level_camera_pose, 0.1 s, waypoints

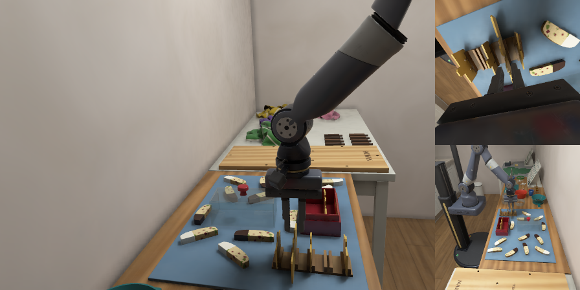R 134 374 649, 0 100 1, -96 0 26, 18. Base. Camera 463, -2 27 96, 100 8 0
R534594412500600501404500526018 B500500500

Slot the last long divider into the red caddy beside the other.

R534595412499600500404499527018
